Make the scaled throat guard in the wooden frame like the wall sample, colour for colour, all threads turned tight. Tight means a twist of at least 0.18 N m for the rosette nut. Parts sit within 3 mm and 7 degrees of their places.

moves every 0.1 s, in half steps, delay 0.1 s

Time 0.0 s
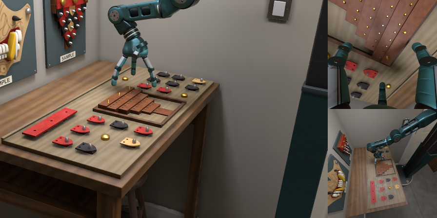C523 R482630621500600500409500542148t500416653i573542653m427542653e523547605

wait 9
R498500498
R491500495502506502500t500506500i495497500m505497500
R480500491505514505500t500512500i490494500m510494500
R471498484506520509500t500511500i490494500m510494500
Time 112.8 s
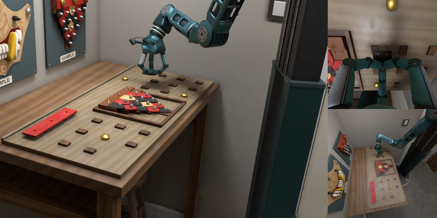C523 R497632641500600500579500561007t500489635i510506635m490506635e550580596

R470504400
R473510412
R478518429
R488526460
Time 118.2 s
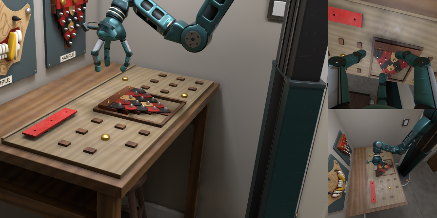C523 R460607584499600494564505577073t500451653i536521653m463521653e531576584

R427500420496486503500t500501500i497498500
R427500420499486504500t500505499i491495498m509495498
R430500422499484504500t500504500i499500500m501500500
R430500422497484505500
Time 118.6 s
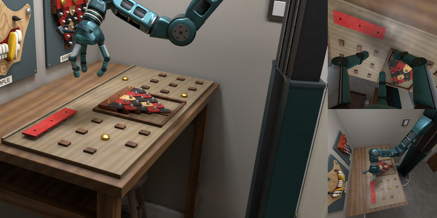C523 R444608566498600493554507584059t500457652i530518652m469518652e518569578

R428500422497484505500t500503501
R428500422497486505500t500502500
R433498428496486503500
R443498438496488503500
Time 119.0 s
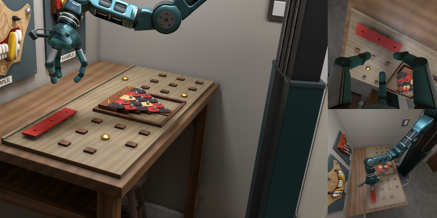C523 R429608549497600491544510589061t500461653i534519653m466519653e504557572

R456498452497490505500
R469500467
R480500480498496502500
hold
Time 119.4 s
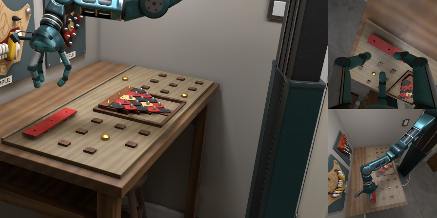C523 R421608541496599489540511591061t500461652i534519653m466519653e496547568

hold
hold
hold
hold
R500506500e502510502
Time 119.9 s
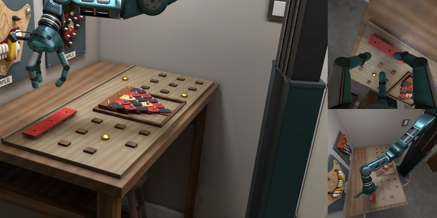C523 R421608541496599489539512591061t500461652i534519653m466519653e496547568

R500520500e502524502
R500536500e502538500
R500548500e500544500
R500556500e500544500
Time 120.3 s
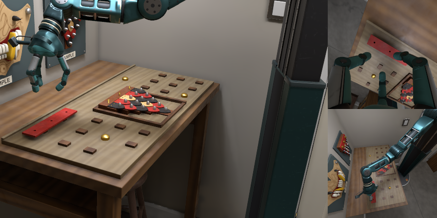C523 R421613541496599489539512591061t500461652i534519653m466519653e496554568

R500552500e500542500
R500544500e500542500
R500538500e500542500
R500540500e500544500
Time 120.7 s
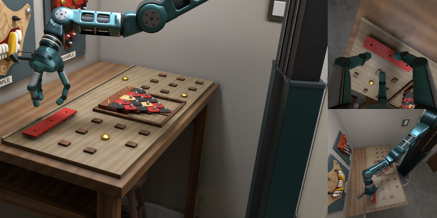C523 R421624541496599489539512591061t500461652i534519653m466519653e496563568

R500540500e502546500
R500530500e502544502
R500514500e502526500
hold
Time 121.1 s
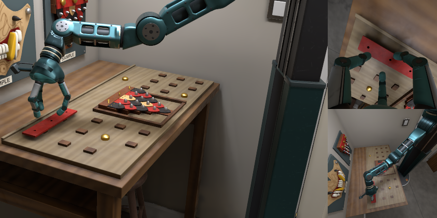C523 R421632541496599489539512591061t500461652i534519653m466519653e496572568

hold
hold
hold
R500510500
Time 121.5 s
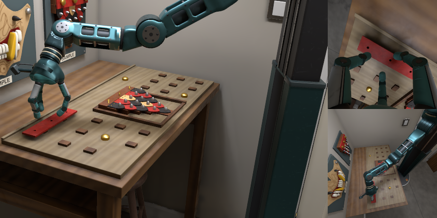C523 R421632541496599489539512591061t500461652i534519653m466519653e496571568

R500518500
R500520498
R500520498
R500522498
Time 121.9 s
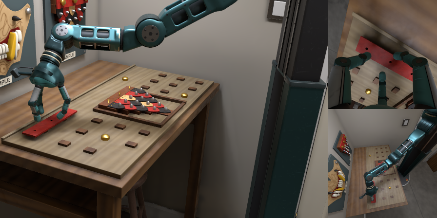C523 R421635541496599489539512591061t500461652i534519653m466519653e495570568

R500522500t500503500i497498500m503499500
R498516500t500508500i492496500m507496500
R498510500t500501500i498499500m502499500
Rt500506499i492496498m508496498
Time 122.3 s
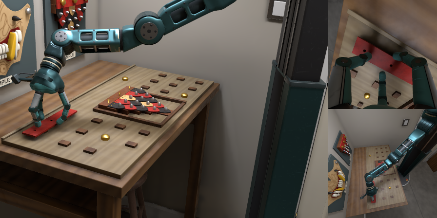C523 R421639541496599489539512591052t500466653i529517653m470517653e494568568

R502502500t500504500i499500500m501500500
R502504500
Rt500501500
Rt500503499i493496498m507496498
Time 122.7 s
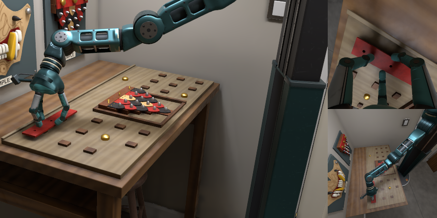C523 R421639541496599489539512591048t500470652i529517652m471517652e494568568

R500502500t500504499i492496498
R500498500t500503499
R502494500t500503499i492495498m508495498
Rt500503499i491495497m509495497
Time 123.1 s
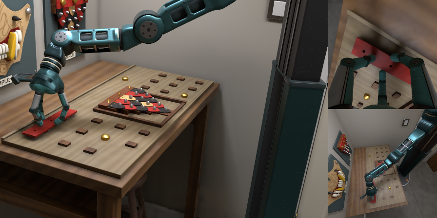C523 R421639541496599489539512591043t500473651i527515652m472516652e495569568

Rt500504499i490494497m510494497
Rt500504499i489494496m511493496
Rt500503499i488493496m513493496
R498498500t500503499i487492495m514492495
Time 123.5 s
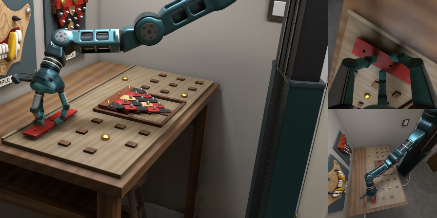C523 R421639541496599489539512591040t500477650i527515652m473516652e495569568

hold
R500494500t500499500i488493495m511493496e500494502
R502484500t500492503i498499500m503498500e500484502
R500472500i497498500e500472500
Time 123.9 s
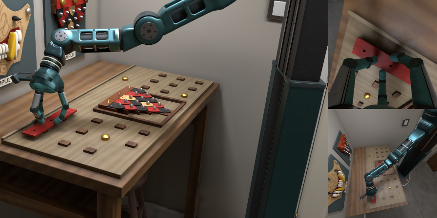C523 R421637541496599489539512591039t500478650i527515653m473516652e495567568

R500468500t500495502m504498500e500468500
R500476502i496498499e500476502
Rm504497499
Ri495497498
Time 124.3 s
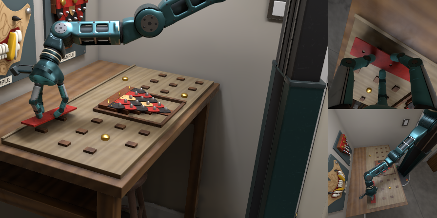C523 R421632541496599489539512591043t500472652i527516653m473516653e495563568

Rm505497498
Ri494497498m506497498
Rm506496498
R502494500i493496498m507496498
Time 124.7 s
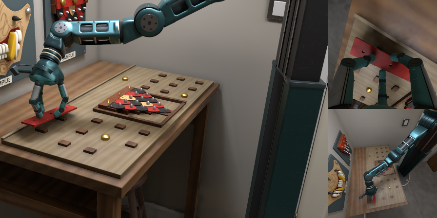C523 R421632541496599489539512591043t500472652i527515653m473516653e495563568

R505484503m507496497
R515478513500498500500m508496497
R530474529i492496497
R547476544m508495497
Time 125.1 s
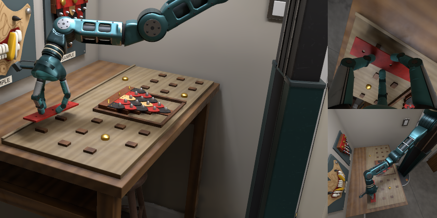C523 R424628544496599489538512592043t500472652i527516653m473515653e499570570

R562484557i491495497
R570492564i491495496m509495496
R574496565i490494496
R574500567m510494496
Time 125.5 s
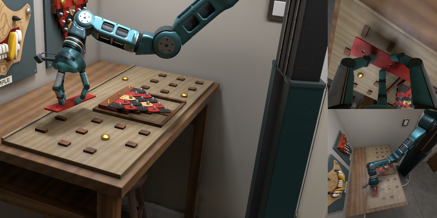C523 R439626557495599489539512591043t500472652i527515653m473515653e513583576

R572500567
R573500569i489494495
R575500569m511494496
R572500567i488493495
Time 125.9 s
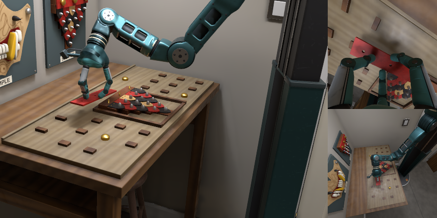C523 R455626572495599489539512591043t500472652i527515653m473515653e526592582

R570500566i492495497m509495497
R565502561t500503499m508495497
R555502552t500505499i491495497m509495497
R543502543
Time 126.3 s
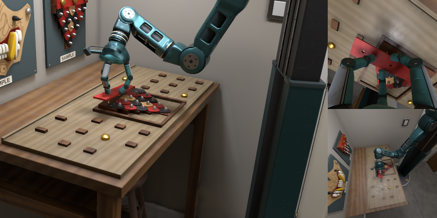C523 R469626585495599489539512591042t500474651i527515653m473515653e536596585

R530502529i492495497m508495497
R517504515t500499500i493496498m507496498
R507502507t500498500i495497498m505497498
Rt500497501i496498499
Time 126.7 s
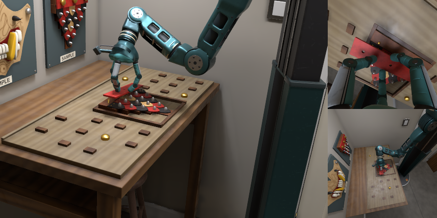C523 R474627589496599489538512592041t500476651i527515653m473515653e538597586

Rm504498499
Rt500499500m505497498
R496502503502500500500
R492506512504500499500m504498499
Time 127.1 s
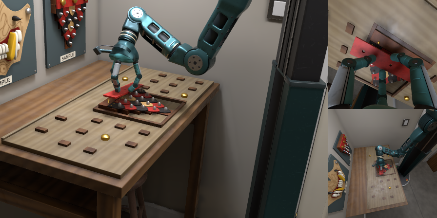C523 R474627589496599489538511592042t500474652i527516653m473515653e538597586

R485510519507500497500t500501500i494497498m505497498
R480512524507500497500t500502500i493496498m507496498
R480512524507500497500i493496497
R484510521507500497500
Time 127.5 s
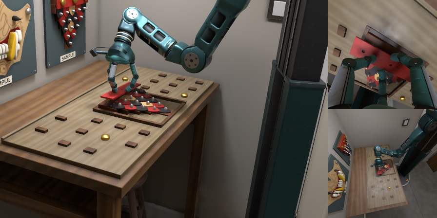C523 R470629594498600494539506592041t500475651i527516653m473515653e534595588

R491508514508500498500t500499500i494497498m505497498
R495508507t500498500i495497498m504497498
R500510500i496498499m504498499
R502508500
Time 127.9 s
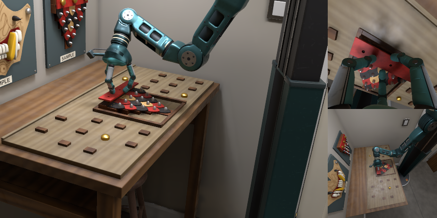C523 R469631596499600498539502592042t500474651i527516653m473516653e533594588

R500508500t500502500i493496498m507496498
R500510500i492496497m508495497
R500508500
Ri493496498m507496498
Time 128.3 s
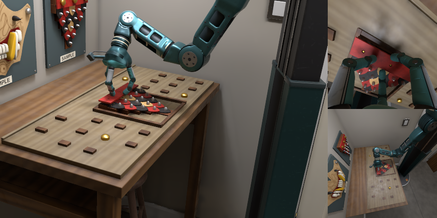C523 R469633596499600498539503592041t500476651i527516653m473515653e534595588

Rt500498500i495497498m505497498
Rm504497498
Rt500497501i497498499m504498499
R500502500t500499500i496497498m505497498
R500506500t500502500i493496498m507496498
R500508500t500501499i494497498m506496498
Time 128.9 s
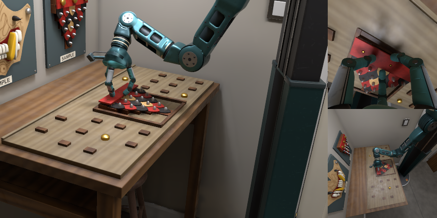C523 R469634596499600498539503592043t500474652i527516653m473516653e534595588

R500506500t500495500i500500499m501500499
R500504500t500487501i506504500m494504500
R500500498t500485501i509505500m491505500
Rm491505500
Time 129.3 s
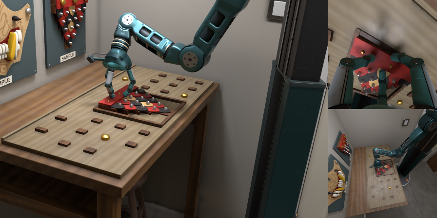C523 R469635596499600498539503592052t500466652i530517652m471517653e534595588

R500498498
R500498498
R499496496
R500492498
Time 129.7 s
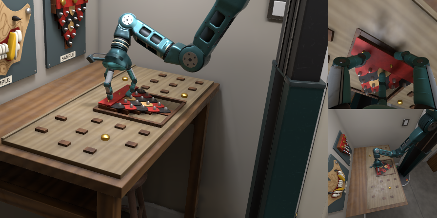C523 R468634596499600498539502592066t500459652i536521653m464521653e534595588

R500488500
R500486500
R500484500502500498500
R500482500504500497500
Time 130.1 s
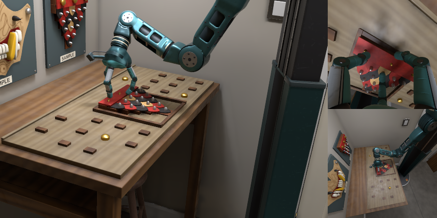C523 R468632596499600498539502592067t500459652i536521653m463521653e533594588

R500482500
R500486498502500500500
hold
hold
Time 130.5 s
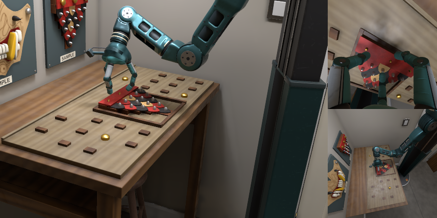C523 R468628596500600500539500592067t500459652i536521653m463521653e532594588

hold
B499500500
B495500500
B493500500
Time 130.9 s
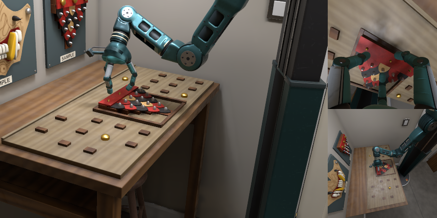C523 R469629596500600500539500592067t500459652i536521653m463521653e533594588

hold
hold
hold
hold
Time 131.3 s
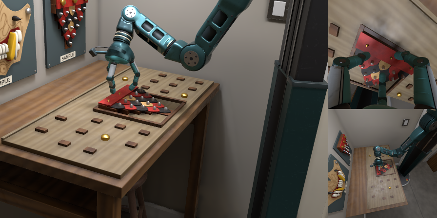C523 R471628596500600500539500592067t500459652i536521653m463521653e534594588

hold
hold
hold
Rt500497501i503502501m498501501
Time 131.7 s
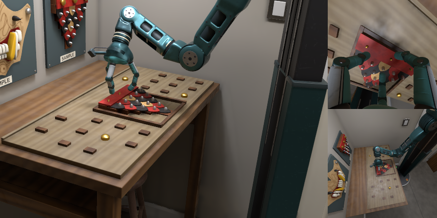C523 R470628596500600500539500592067t500459652i536521653m463521653e534594588

Rt500486504i512507503m489507503
Rt500473503i525514502m476514502
Rt500464499i530517499m470517499
Rt500474497i525515497m475515497
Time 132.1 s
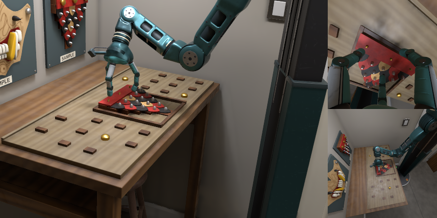C523 R470629596500600500539500592118t500432656i558534655m442534655e534594588

Rt500485497
Rt500492498
hold
hold
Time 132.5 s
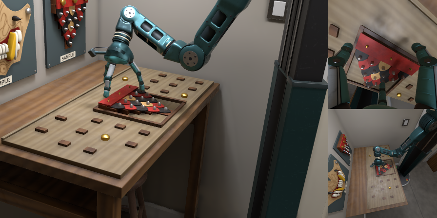C523 R470628596500600500539500592148t500415652i572542653m428542653e534594588

R500500502t500502500
R500500510500502500500t500511501i495497500m505497500
R500500520500504500500t500514500i490494500m510494500
R501500535500508500500t500511500i490494500m510495500
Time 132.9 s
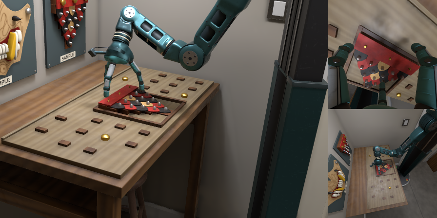C523 R470629598500600500540500592137t500424653i567539653m433539653e534594589

R501500549500512500500t500507499i491495499m509495499
R500500565500516500500t500505500i491495500m509495500
R502500575500518500500t500504500i490494500m509495500
R502500583500520500500t500506500i490494500m510494500
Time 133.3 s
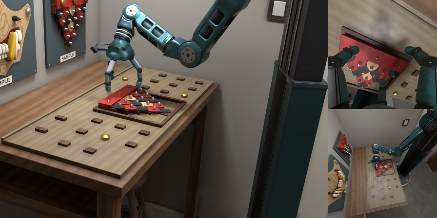C523 R471629611500600499550500587114t500432653i555532653m444532653e533592595

R501498587500520500500t500507500i490494500m510494500
R501498589502520500500t500508500i490494500m510494500
R501500589502520500500t500508500i490494500m510494500
R501500589502520500500t500508500i490494496m510494497
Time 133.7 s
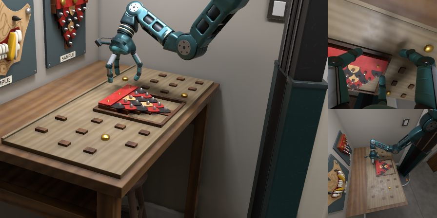C523 R471629630501600499563500578089t500442653i543525653m456525653e531587604

R501500589502520502500t500509500i490494491m510494492
R501500589500522502500t500509500i490494487m510494488
R503500589500522500500t500511497i490494488m510494487
R502508585502520500500t500512491i492495492m509495491
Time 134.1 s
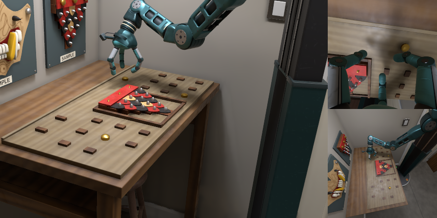C523 R471629650500600499574500567060t500453652i529517640m470517641e529581615

R501518577502518500500t500512489i497498497m503498496
R500528561500514500500t500512488i498499499m502499499
R500532543500510502500t500510493
R501530524t500503501i496497498m504497498
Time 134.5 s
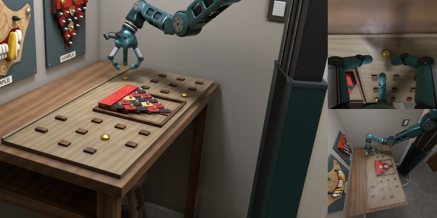C523 R471634664500600499581501558043t500469638i525515637m475515637e527573623

R502524510502502500500t500494505i499499500m502499500
R500514502t500498498
Rt500503495
Rt500505495
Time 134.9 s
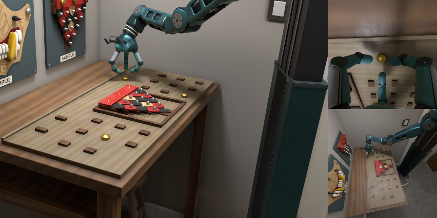C523 R472638665500600500582500558041t500468638i524514637m477514637e527571625

Rt500504498
R500502500
R500516498
R499530494
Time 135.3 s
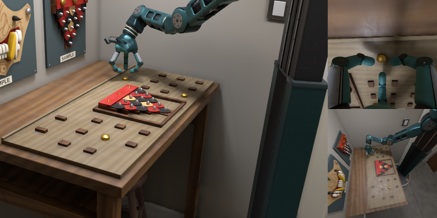C523 R472639665500600500582500558038t500472636i524514637m476514637e527571625

R499536494
R500532498
R500522500
R500512500
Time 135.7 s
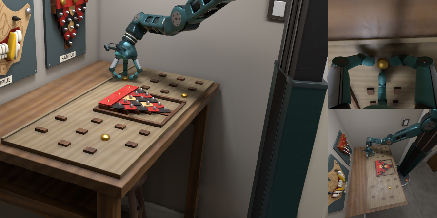C523 R471646664501600499582500558038t500472636i524514637m476514637e526570626

R500506500
R500502500
hold
Rt500502500i497498500m503498500
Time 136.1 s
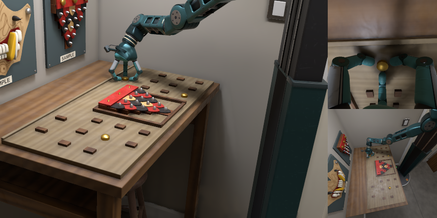C523 R471646664500600500582500558038t500472636i524514637m476514637e526569626

Rt500504500i495497500m505497500
Rt500504500
Rt500504500i495497500m505497500
Rt500503500i495497500m505497500
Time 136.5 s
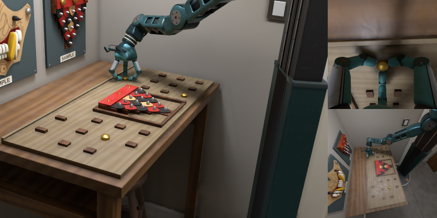C523 R471646664500600500582500558028t500477636i519511637m481511637e526569626

Rt500503500i495497500m505497500
Rt500504500i500500499m500500499
Rt500501499i497498498m503498498
Rt500504497i492495494m508495494
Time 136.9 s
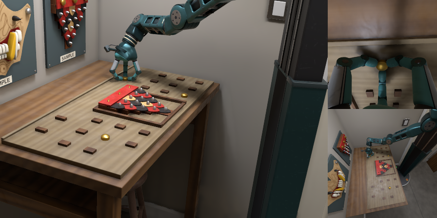C523 R471646664500600500582500558024t500479637i517510637m483510637e526569626

Rt500507495i487492491m513492491
Rt500508495i486492491m514492491
R500494500m513493491
R500490500
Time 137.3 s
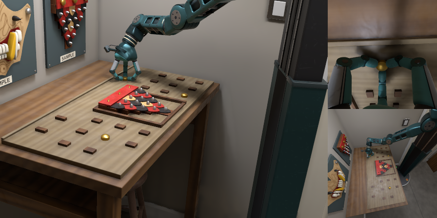C523 R471646664500600500582500558021t500480636i516509636m485509636e526569626

hold
hold
R500498500
hold
hold
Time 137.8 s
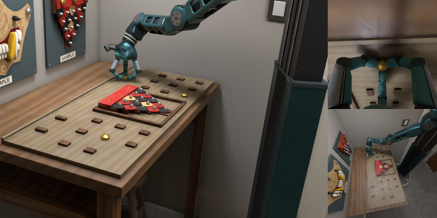C523 R471645664500600500582500558021t500480636i516509637m485509636e526570625

R500498500
R500490500e502494500
R500478500e502480500
R500464500e502468498
